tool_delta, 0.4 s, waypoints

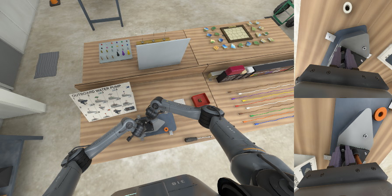R 30 886 153, -3 100 -4, 55 -2 -83, 17. L -48 886 62, 3 100 4, -47 -2 88, 17. Base. Head -12 69. Camera 966, 0 93 36, 100 0 0

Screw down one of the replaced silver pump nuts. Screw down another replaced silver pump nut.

R501499499500500393500 L498499500499500392500 B500500500
